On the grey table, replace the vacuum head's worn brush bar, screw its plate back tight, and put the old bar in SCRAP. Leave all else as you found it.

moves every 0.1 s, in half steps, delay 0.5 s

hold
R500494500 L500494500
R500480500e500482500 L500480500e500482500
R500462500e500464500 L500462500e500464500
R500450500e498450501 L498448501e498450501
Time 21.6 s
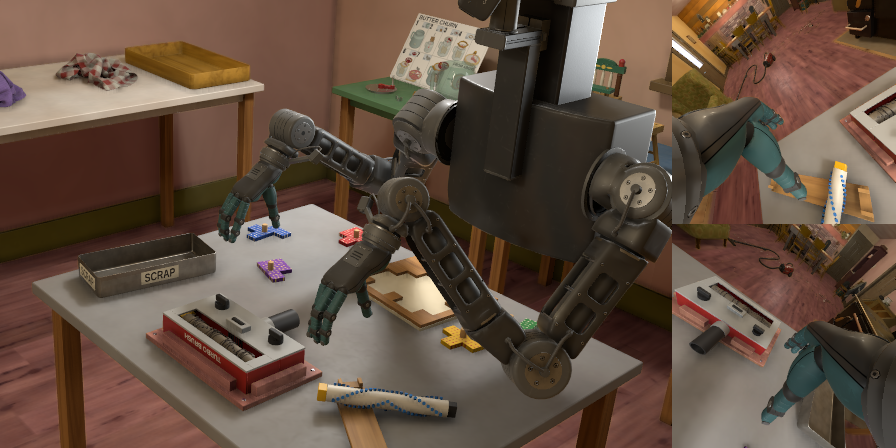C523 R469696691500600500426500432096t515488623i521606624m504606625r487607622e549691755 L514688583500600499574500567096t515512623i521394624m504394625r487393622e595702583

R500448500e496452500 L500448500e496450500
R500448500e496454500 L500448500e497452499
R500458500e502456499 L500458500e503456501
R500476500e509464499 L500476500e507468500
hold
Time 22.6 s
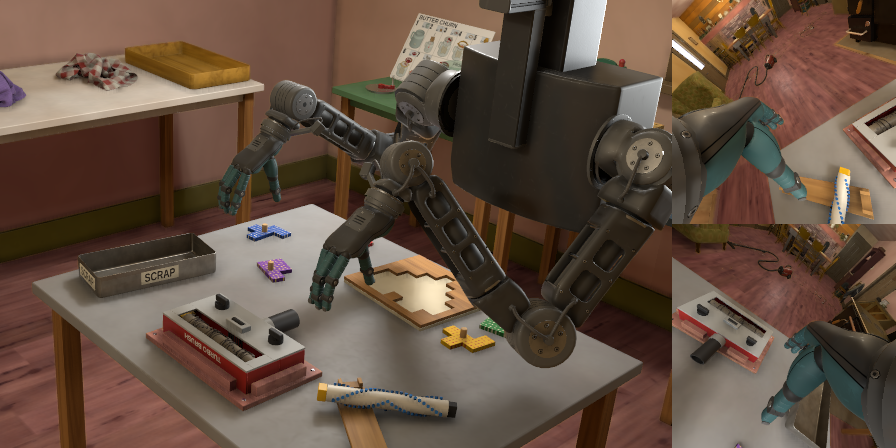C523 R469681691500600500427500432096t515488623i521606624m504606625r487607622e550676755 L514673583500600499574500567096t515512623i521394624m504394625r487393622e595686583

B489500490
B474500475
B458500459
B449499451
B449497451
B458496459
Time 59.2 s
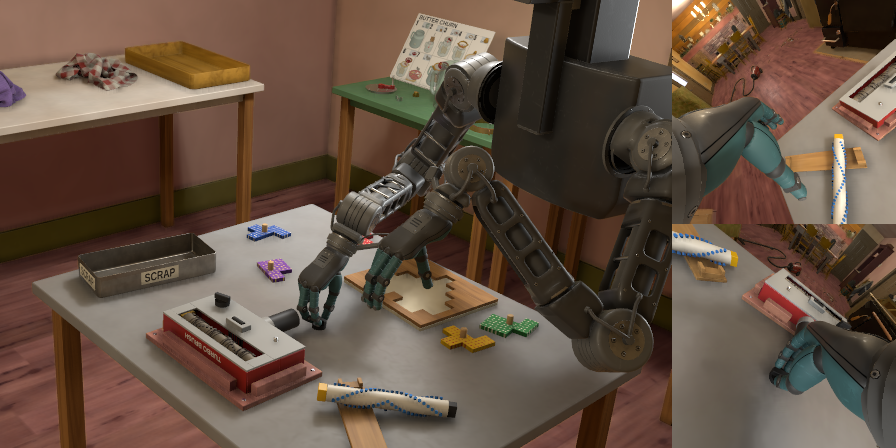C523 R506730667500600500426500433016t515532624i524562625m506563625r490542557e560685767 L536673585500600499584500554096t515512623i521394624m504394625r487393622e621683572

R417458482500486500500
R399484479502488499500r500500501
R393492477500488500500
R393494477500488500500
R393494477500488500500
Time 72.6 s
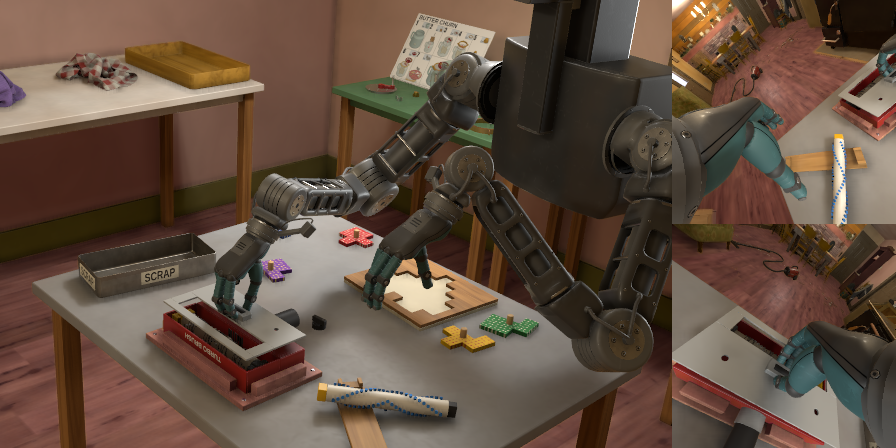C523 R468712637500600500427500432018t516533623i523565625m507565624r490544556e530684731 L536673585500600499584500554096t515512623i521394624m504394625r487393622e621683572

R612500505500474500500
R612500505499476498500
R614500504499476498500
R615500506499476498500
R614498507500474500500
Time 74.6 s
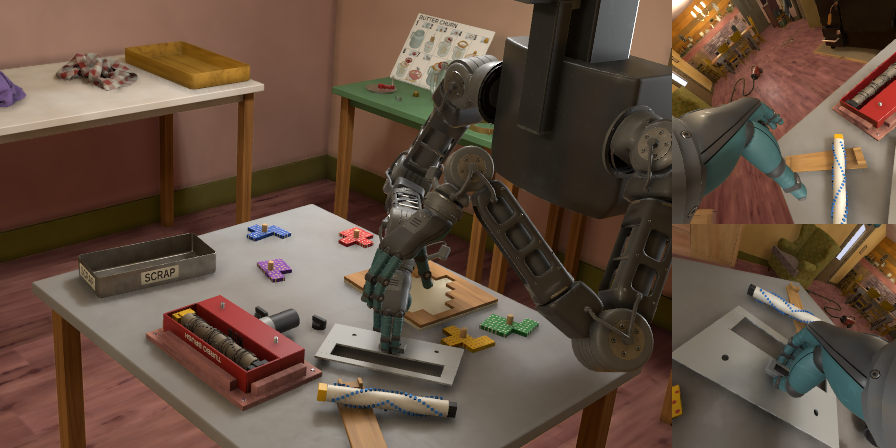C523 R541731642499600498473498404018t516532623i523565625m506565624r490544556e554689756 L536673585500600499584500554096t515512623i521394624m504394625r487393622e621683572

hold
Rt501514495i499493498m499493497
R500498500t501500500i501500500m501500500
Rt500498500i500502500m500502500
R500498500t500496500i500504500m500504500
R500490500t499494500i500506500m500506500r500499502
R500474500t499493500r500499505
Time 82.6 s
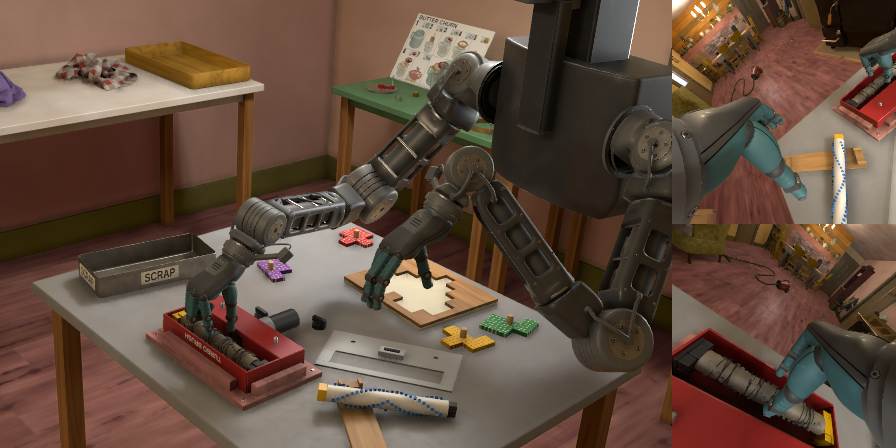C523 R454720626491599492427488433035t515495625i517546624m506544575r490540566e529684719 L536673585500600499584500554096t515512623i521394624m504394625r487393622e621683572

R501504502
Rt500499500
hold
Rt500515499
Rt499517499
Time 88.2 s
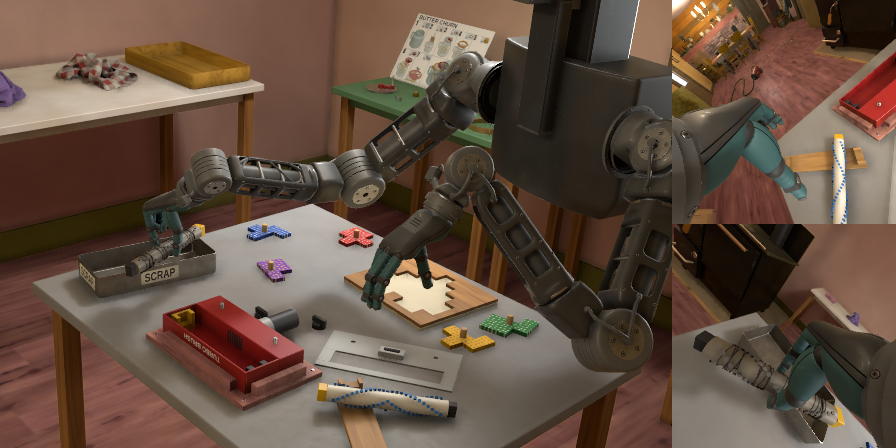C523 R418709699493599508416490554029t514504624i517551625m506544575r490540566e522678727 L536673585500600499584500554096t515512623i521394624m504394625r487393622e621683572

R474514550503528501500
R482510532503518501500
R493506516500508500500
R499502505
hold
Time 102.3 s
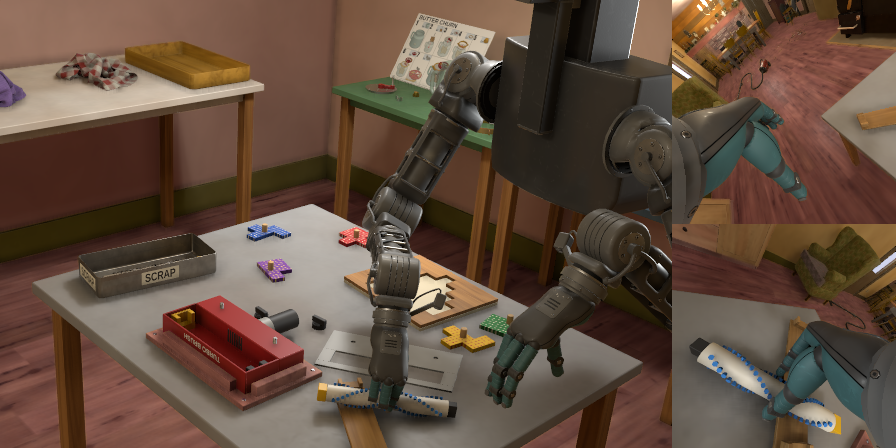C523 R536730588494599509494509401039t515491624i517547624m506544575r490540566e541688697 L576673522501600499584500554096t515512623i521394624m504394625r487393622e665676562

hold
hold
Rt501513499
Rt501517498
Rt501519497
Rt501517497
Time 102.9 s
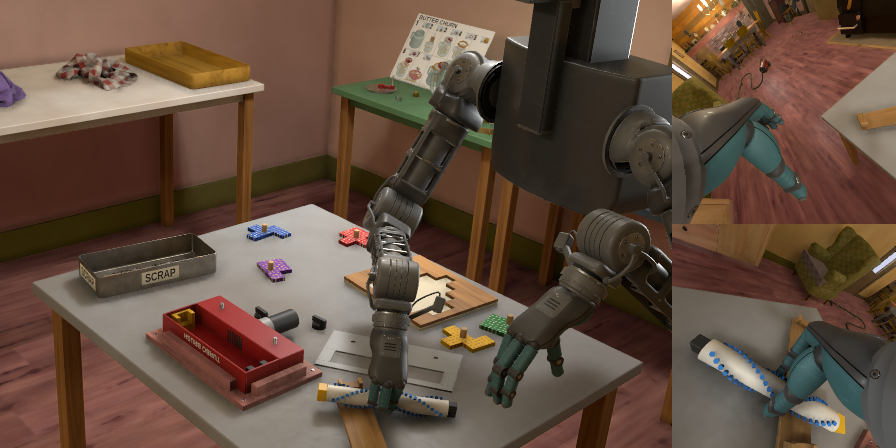C523 R536731588494599509494509401032t515499625i517548625m506544575r490540566e541688698 L576673522501600499584500554096t515512623i521394624m504394625r487393622e665676562

Rt500513499
Rt499508501
hold
hold
hold
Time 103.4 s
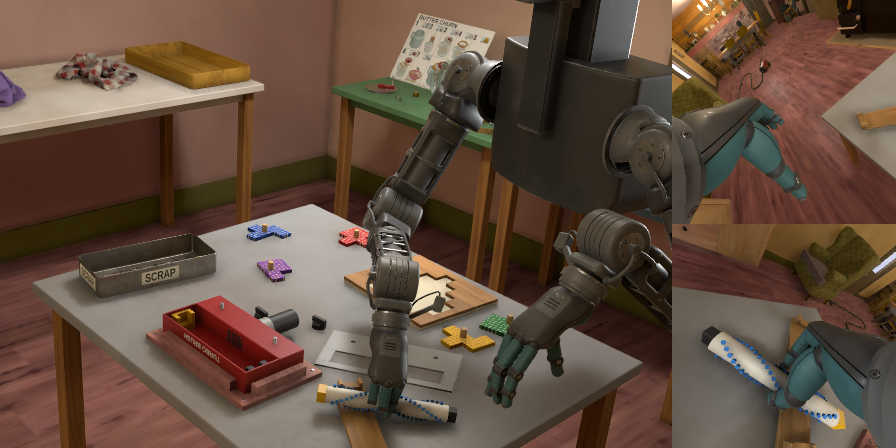C523 R536731588494599509494509401025t516510623i516556627m506544575r490540566e541688697 L576673522501600499584500554096t515512623i521394624m504394625r487393622e665676562

R501492502
R501480502
R500468500t501497500
R499460498t502494500
R499450498t502494499
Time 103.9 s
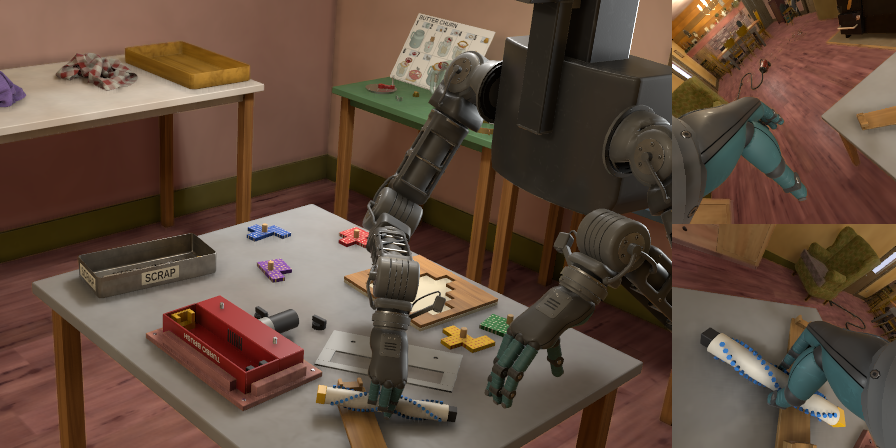C523 R536731588494599509494509401027t514508624i516555626m506544575r490540566e541688697 L576673522501600499584500554096t515512623i521394624m504394625r487393622e665676562

R500440500t502497500e480486491
R498432501t500502500
R498432501t499508501
R499442498
R502460499
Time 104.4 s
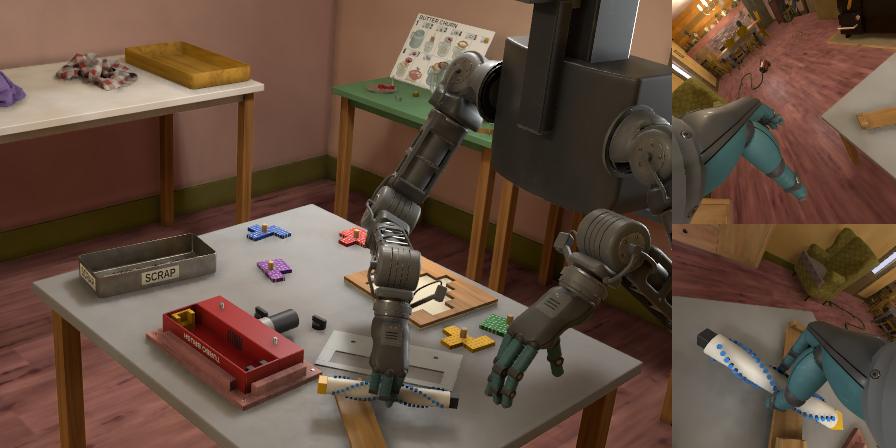C523 R536723588494599509494509401031t516501624i517550625m506544575r490540566e540687697 L576673522501600499584500554096t515512623i521394624m504394625r487393622e665676562

R500480500502500499500t499507500
Rt499510500
Rt498511500
Rt499511500
hold
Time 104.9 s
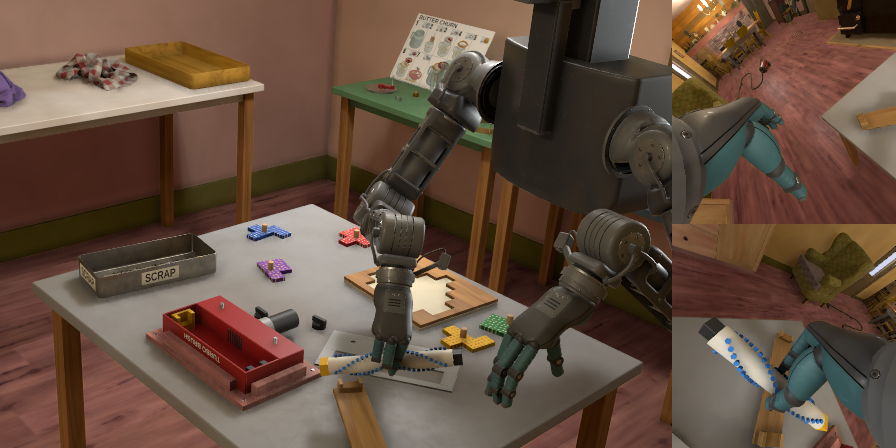C523 R536709588494599509494508401030t515502624i517550625m506544575r490540566e536683694 L576673522501600499584500554096t515512623i521394624m504394625r487393622e665676562

Rt502508501
hold
hold
hold
R485500506500502500500
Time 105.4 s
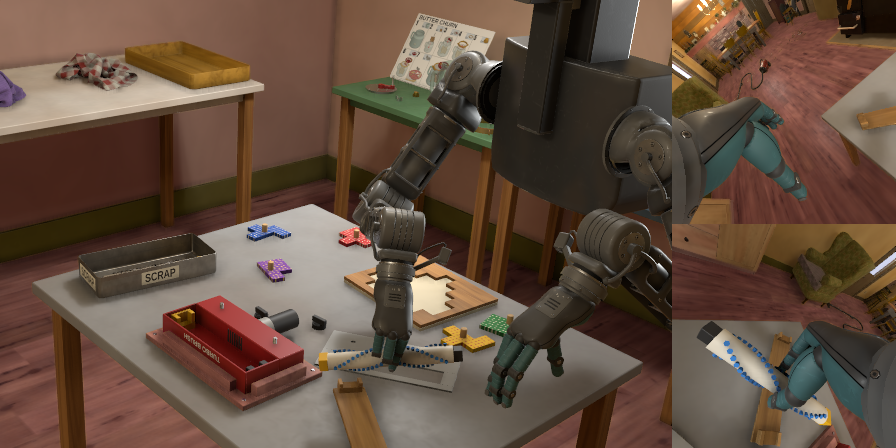C523 R536708588494599509494509401028t513505624i516553626m506544575r490540566e536683694 L576673522501600499584500554096t515512623i521394624m504394625r487393622e665676562

R469502514499508503500
R445502525500514504500
R430500535499520505500
R412500543499524505500
R405502547500526507500
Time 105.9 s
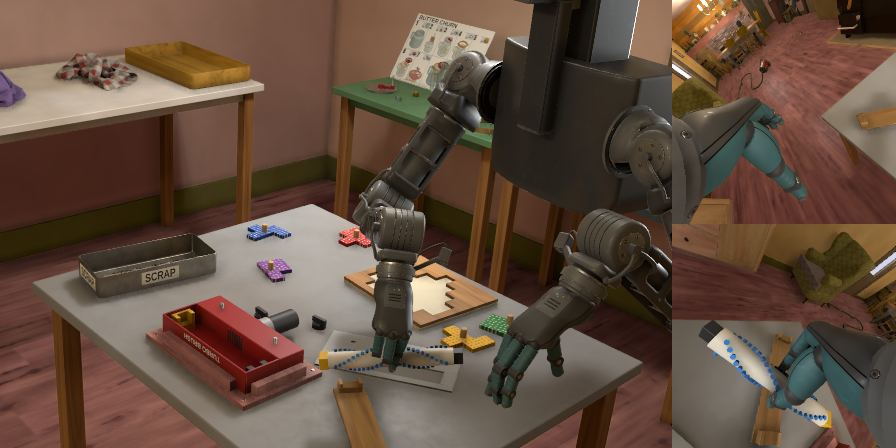C523 R535708589494599509494509401028t514505625i516553626m506544575r490540566e535683694 L577673522501600499584500554096t515512623i521394624m504394625r487393622e665676562

R402500547500528507500
R404500546500528507500
R405500547500526507500
R403502548500526507500
R403502548500528507500
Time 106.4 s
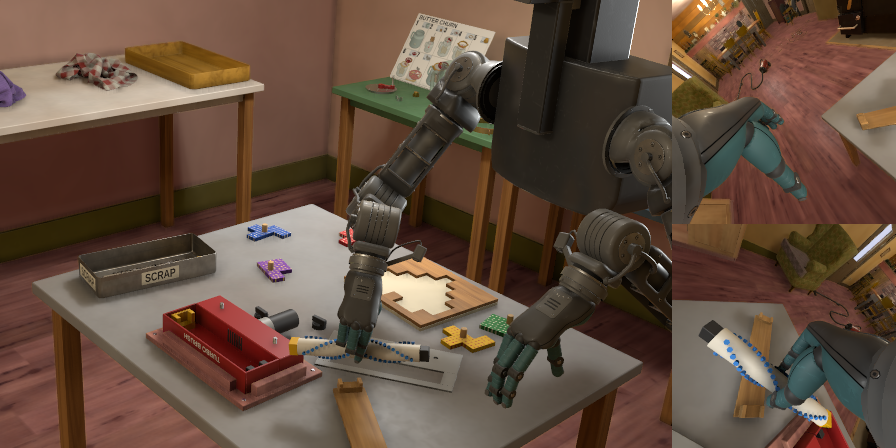C523 R517709597492599510477508403028t514505625i516553626m506544575r490540566e531683703 L576673522501600499584500554096t515512623i521394624m504394625r487393622e665676562

R402502547500528507500
R402500547500526507500
R402500547500526507500
R405502547500526507500
R408506545500526507500
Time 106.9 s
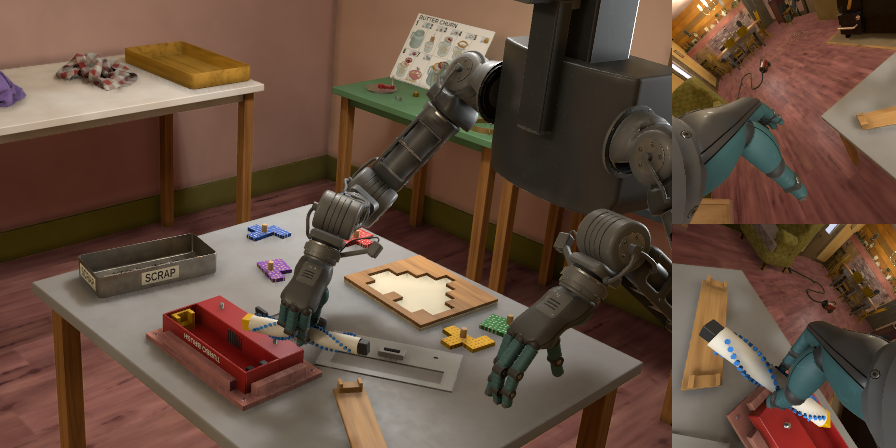C523 R492709609488599511454505411028t514505625i516553626m506544575r490540566e527682711 L576673522501600499584500554096t515512623i521394624m504394625r487393622e665676562

R420514538500524507500
R433520533500520507500
R453522523500516504500
R468520517500512504500
R484512507
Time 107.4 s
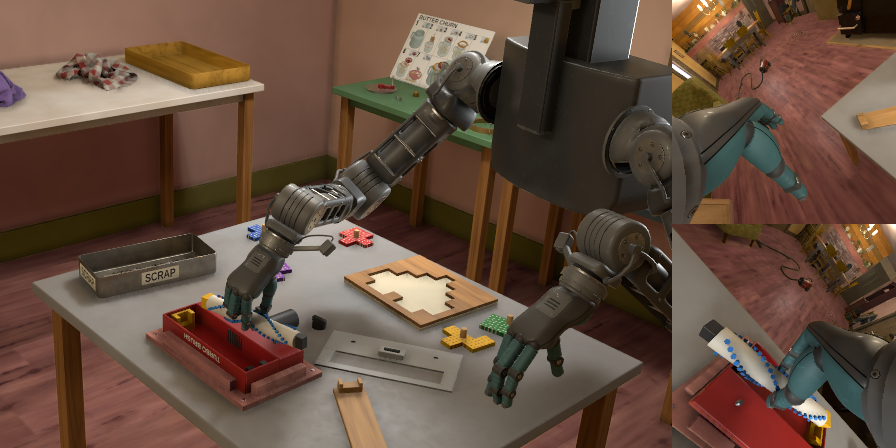C523 R468709620486598514435501424028t514505625i516553626m506544575r490540566e524679715 L576673522501600499584500554096t515512623i521394624m504394625r487393622e665676562

hold
hold
hold
R498510501
R497522502501498497500
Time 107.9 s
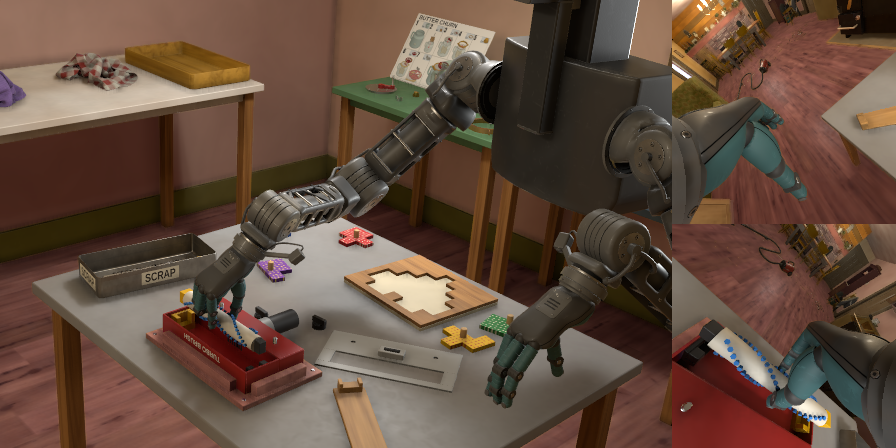C523 R457714626484597515426498433028t515505625i516553626m506544575r490540566e523679715 L576673522501600499584500554096t515512623i521394624m504394625r487393622e665676562

R497530502
R498526501
R500524500499500498500
R500522500e499500503
R499520498
R500520500
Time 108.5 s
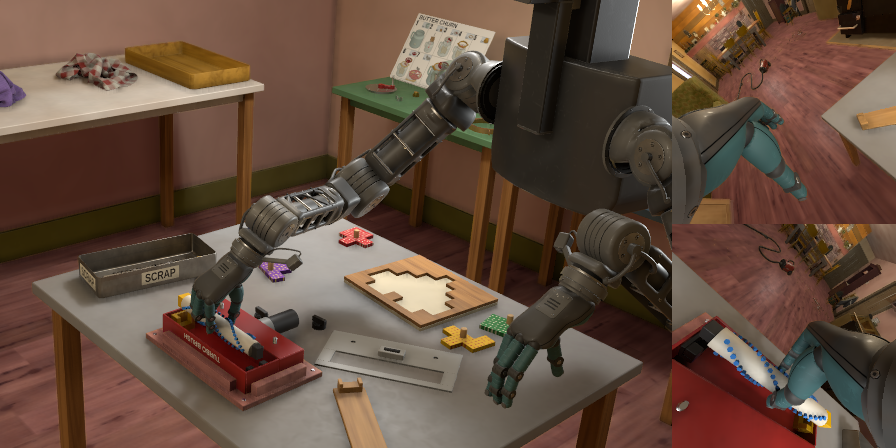C523 R456718626484598516427499432028t515505625i516553626m506544575r490540566e524679715 L576673522501600499584500554096t515512623i521394624m504394625r487393622e665676562

R502518499
R500518500
hold
R500504500
Rt501500499
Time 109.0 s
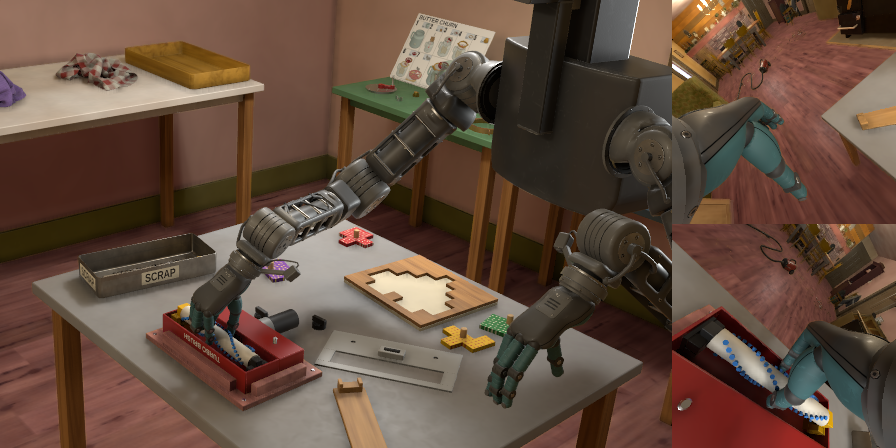C523 R456723626485598515427499432028t515505625i516553626m506544575r490540566e524680715 L576673522501600499584500554096t515512623i521394624m504394625r487393622e665676562

hold
Rt501500499
Rt502488499i500501500
R500500500t502487499
Rt502486499
Rt501483496
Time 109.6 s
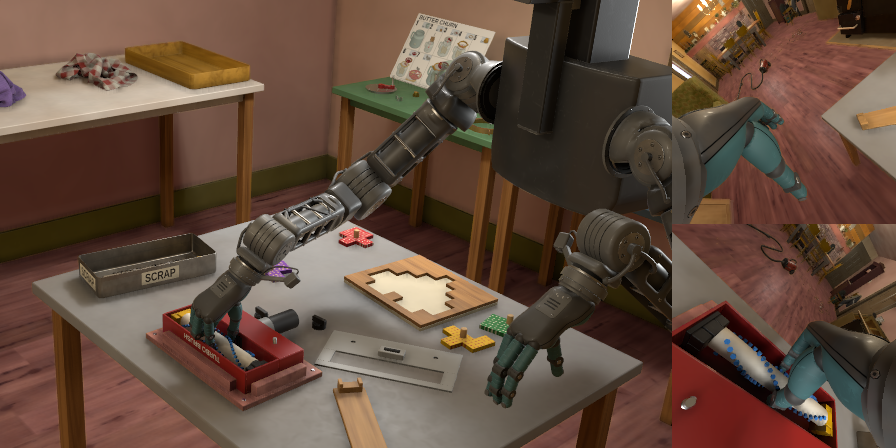C523 R456726626485598515427499432029t515504624i516552626m506544575r490540566e525680715 L576673522501600499584500554096t515512623i521394624m504394625r487393622e665676562

Rt500484496
Rt499484495
hold
hold
hold
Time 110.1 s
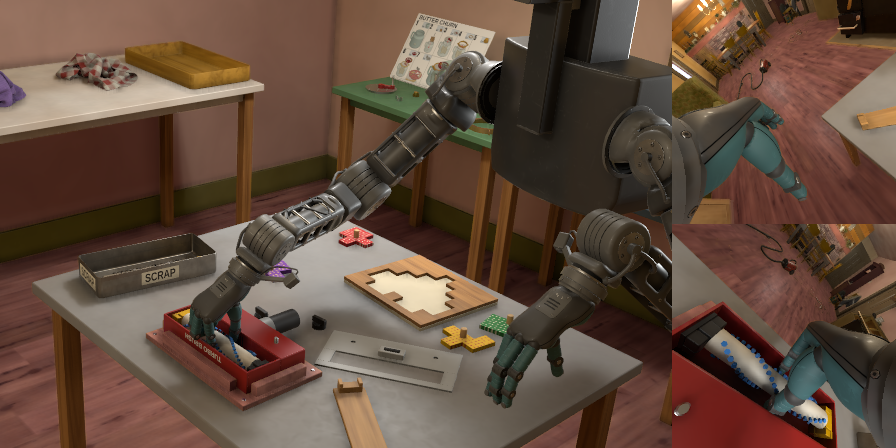C523 R456726626485598515427499432035t516497625i517549625m506544575r490540566e525680715 L576673522501600499584500554096t515512623i521394624m504394625r487393622e665676562

hold
R501490502
R499476498
R496452498
R500436500t497487496i500501500
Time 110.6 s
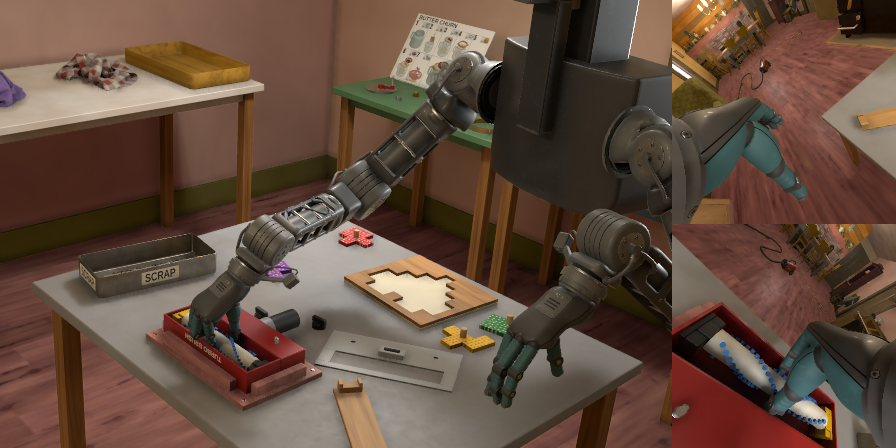C523 R456726625484598515427498432035t516496625i517548624m506544575r490540566e525680715 L576673522501600499584500554096t515512623i521394624m504394625r487393622e665676562

R510428506t495489496
R514438503
R508466502500498500500
hold
hold
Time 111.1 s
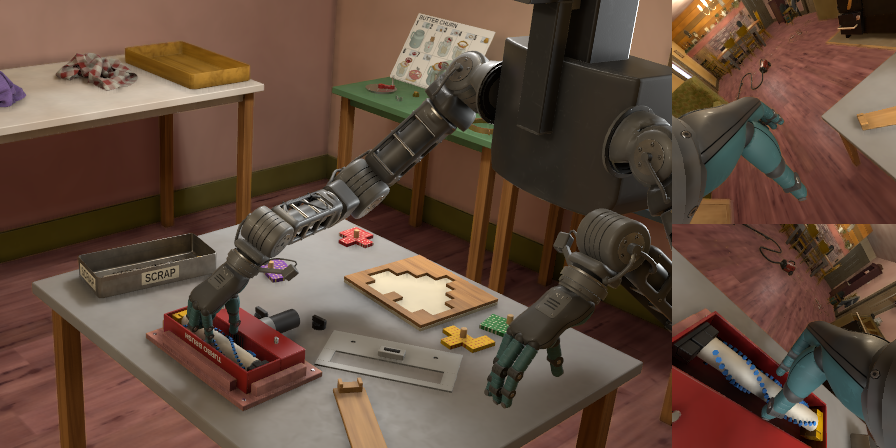C523 R455718625485598515427499432046t515485622i517548624m506544575r490540566e523679714 L576673522501600499584500554096t515512623i521394624m504394625r487393622e664676562

R505490501
R515480502499496498500
R548482511498490497500
R583494518497486495500
R608504522496482493500
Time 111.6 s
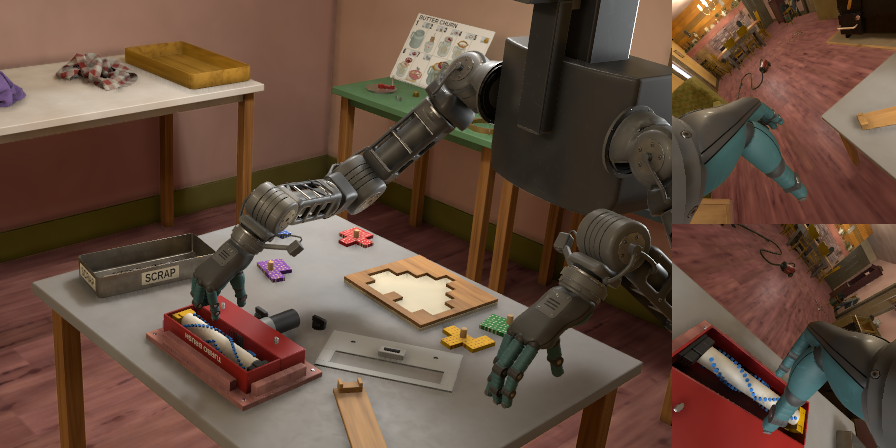C523 R457710626485598515427499431049t511481620i518545624m506544575r490540566e522678715 L576673522501600499584500554096t515512623i521394624m504394625r487393622e665676562

R615504522495480491500
R615502522497480490500
R617502524498480492500
R618502523498478492500
R618502523495478491500
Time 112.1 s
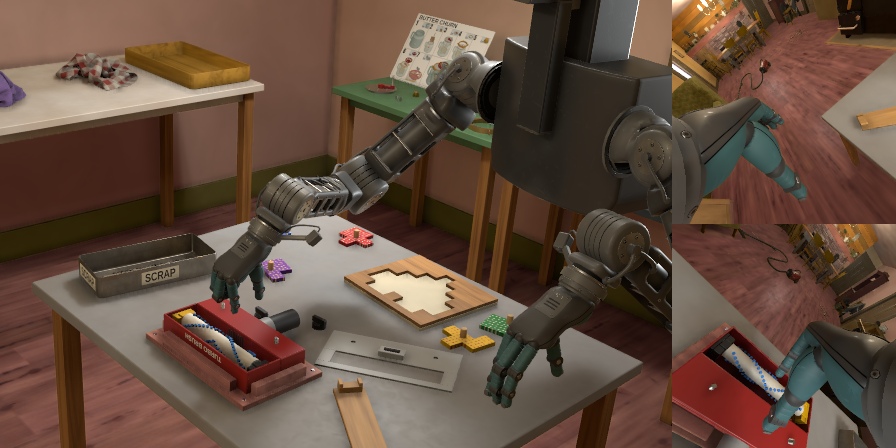C523 R471707629486598511434499425049t511481620i518545624m506544575r490540566e525681724 L577673522501600499584500554096t515512623i521394624m504394625r487393622e664676562

R615502522495480491500
R615502522495480491500
R615502522497480490500
R614502523497480490500
R610502521498480492500
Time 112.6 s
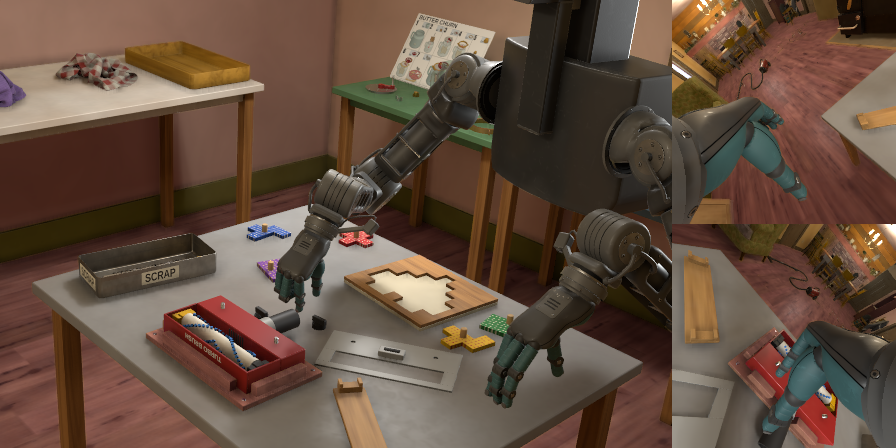C523 R500708635491599506448501414049t511481620i518545624m506544575r490540566e533686738 L576673522501600499584500554096t515512623i521394624m504394625r487393622e664676562

R602500519496482493500e522498533
R578500514497486495500
R553500511498490497500
R526502505
hold
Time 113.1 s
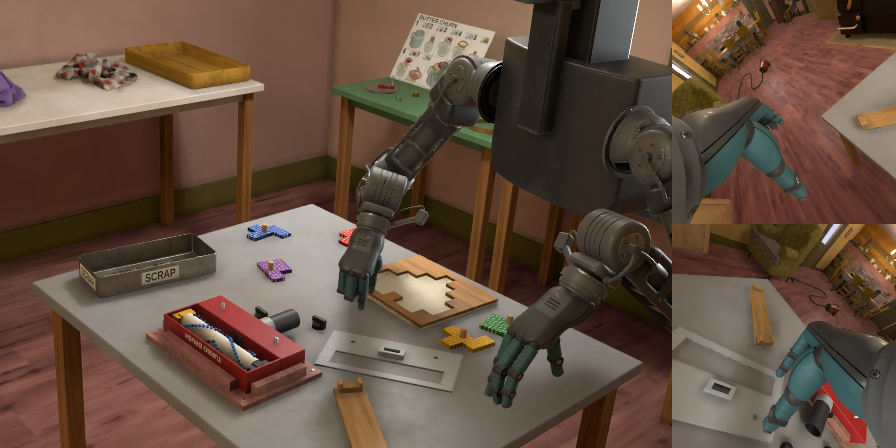C523 R529708640497600502464500407049t511481620i518545624m506544575r490540566e542687749 L576673522501600499584500554096t515512623i521394624m504394625r487393622e664676562

R500500500
hold
hold
Ri499507502
Rt501502501i499517505m499501512
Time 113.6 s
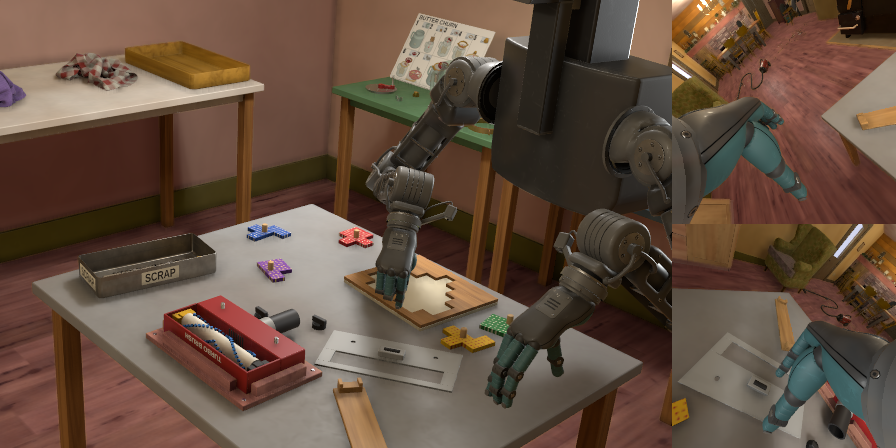C523 R541709643499600500471500404049t511481620i518545624m506544575r490540566e544687753 L576673522501600499584500554096t515512623i521394624m504394625r487393622e664676562

Rt502504502i500537505m499510532
Rt503506502i504549501m499539546
Rt503505502i505541498m501559536
Ri504524497m501551517
Ri503513497
Ri502508498
Rm500503500
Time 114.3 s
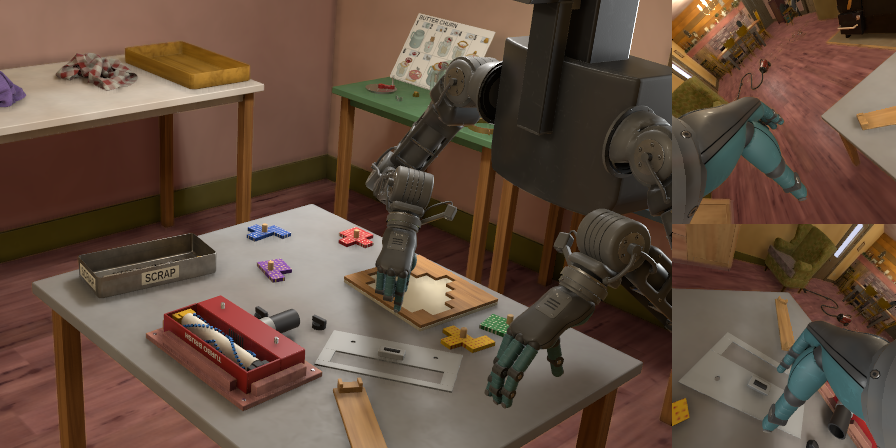C523 R541709643500600500471500404060t512483621i517569629m505548598r490540566e544687753 L576673522501600499584500554096t515512623i521394624m504394625r487393622e665676562

Rt500505501i501499500m500498500
R500510500t500518502i501488501m500488500
R500526500499500498500m500489500
R500548500t500514501i500493499m500489500
R500566500t500511500i500494499m500488500
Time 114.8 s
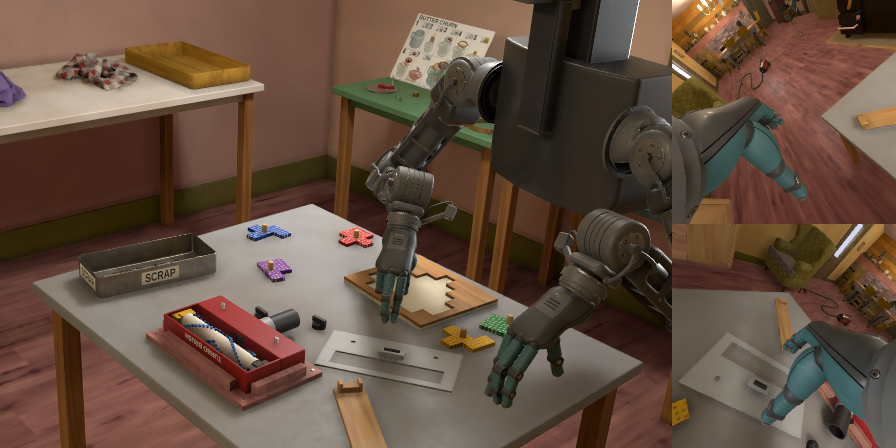C523 R541709643499600500471500404096t515487623i523604625m506606625r490540566e544687753 L576673522501600499584500554096t515512623i521394624m504394625r487393622e665676562

R500566500t500512500i500491500m500488500
R500552500t500511500i500489500m500488500
R500528500500500500500t500503500i500490500m500489500
R500512500t500502500i500495500m500495500
Rt500502500i500494500m500496500
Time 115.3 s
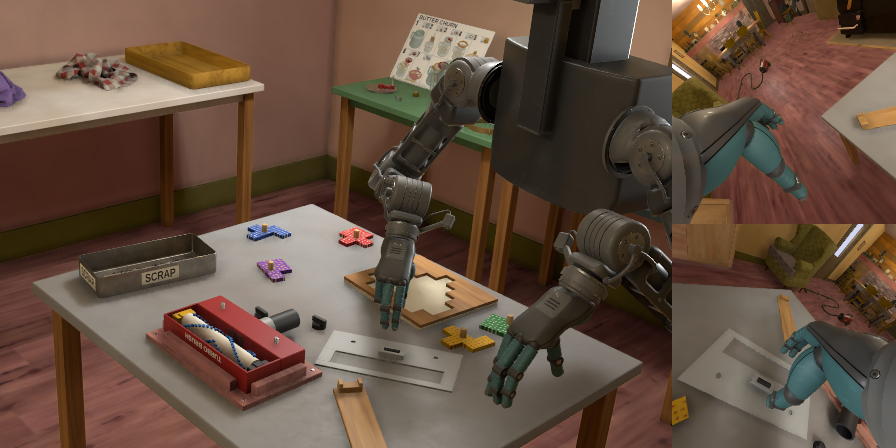C523 R541717643500600500471500404068t515508625i524590626m506590626r490540566e546687755 L576673522501600499584500554096t515512623i521394624m504394625r487393622e665676562

hold
Rt501507499i499495499m500495499r500500499
Rt500501500i500499500m500499500r501500500
Rr501500500
R500498500r500500501
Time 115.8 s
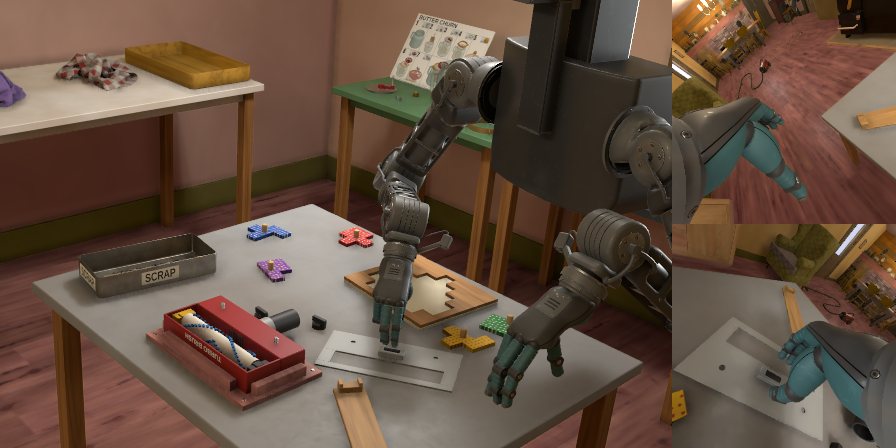C523 R541724643500600500471500404045t515517625i524577626m506576626r490540566e548687756 L576673522501600499584500554096t515512623i521394624m504394625r487393622e664676562

Rt500499500
hold
hold
R501514497500498500500
R501526495500496500500
R501536495
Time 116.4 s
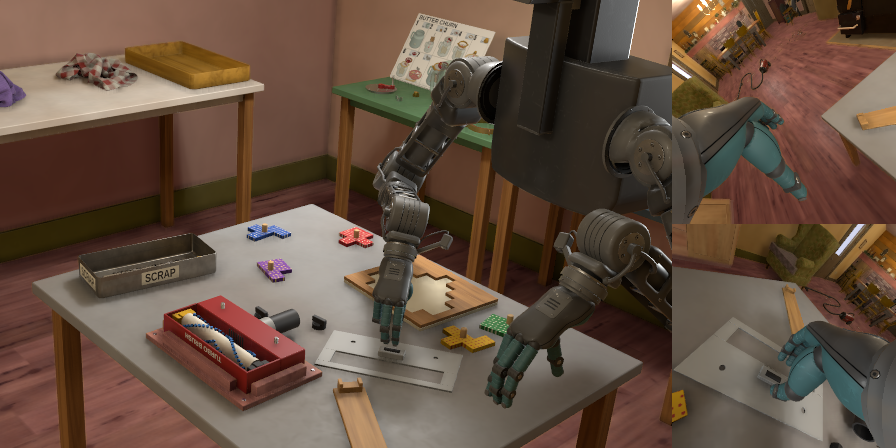C523 R541724643500600500471500404040t515519625i524574626m506574626r490540566e548687756 L576673522501600499584500554096t515512623i521394624m504394625r487393622e665676562

R500536496
R499534498
R500528500
R501518502
hold
hold
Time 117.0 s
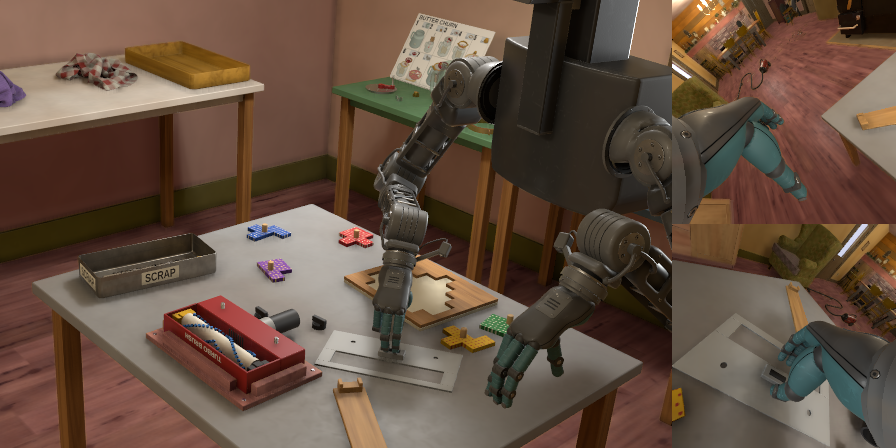C523 R541730642500600500473500404040t515519625i524574626m506574626r490540567e549688756 L576673522501600499584500554096t515512623i521394624m504394625r487393622e665676562

Rt500512500i500494500m500489500
hold
Ri500493500m500494500
Ri500493500m500500499
Rt501515496i499492498m500490496r500500498
Rt503530487i498486494m500482492r500500497
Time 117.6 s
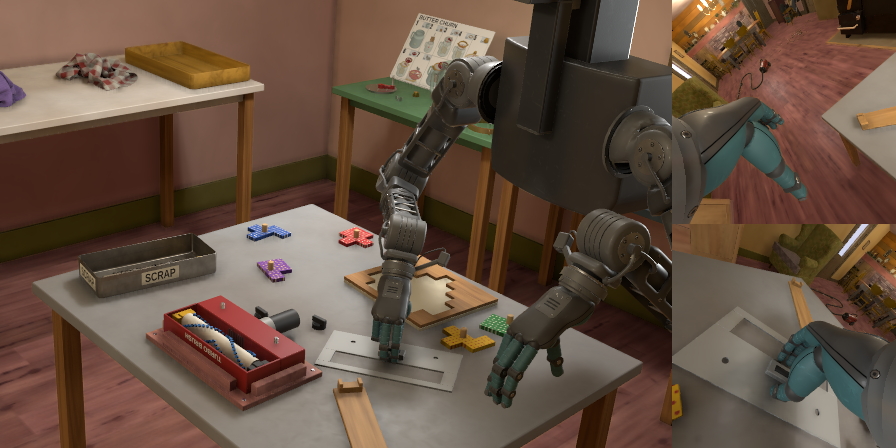C523 R541733642501600500473500404040t515519625i524574626m506574626r490540567e550688756 L576673522501600499584500554096t515512623i521394624m504394625r487393622e665676562

Rt505537482i497483493m499477490r500500497
Rt504534483i498485494m499478490r500500497
Rt505537481i498484494m499476489r500500497
Rt505536482i498485494r500500497
Rt505535484m499477490r500500497
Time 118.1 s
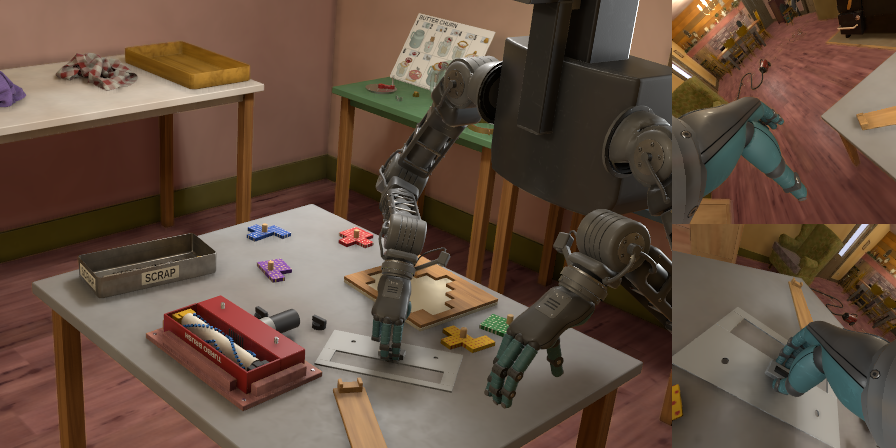C523 R541733642500600500473500404022t515530624i524564625m506569626r490540565e550688756 L576673522501600499584500554096t515512623i521394624m504394625r487393622e665676562

R501502502t504532485i498487495m499478490r500501497
R499488503t504530487i499488496m500479491r500501497
R498468501t504528488i499489496m500480492
R498440501t504528489i498485495m500484494r500501498
R497422499t502526490i498486496m499487496
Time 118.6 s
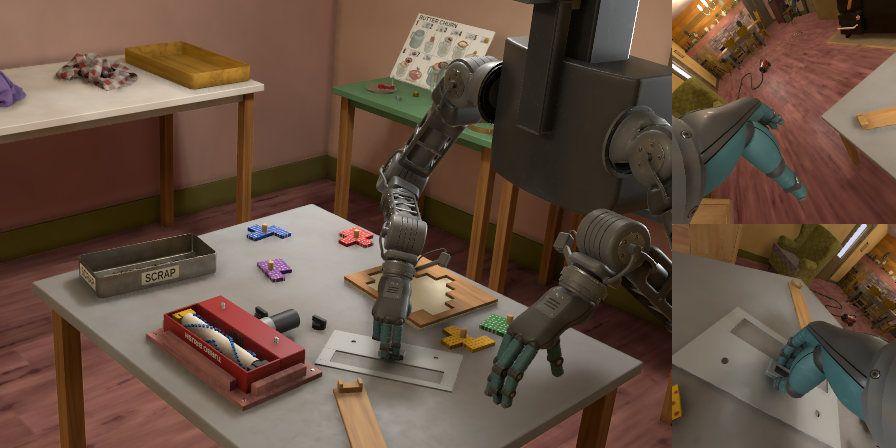C523 R541733642500600499473499404020t515531624i523563624m506569626r490540561e550688756 L576673522501600499584500554096t515512623i521394624m504394625r487393622e665676562

R496412500t502524491i498487496m499488496r500501499
R486416499t502522492i499488497m499489496r500501499
R452440498502508499500t502519494i499491498m499491497
R415470494500518500500t501516495i499492498m500492497
R390492495500526500500t501514496i499494498m500493497
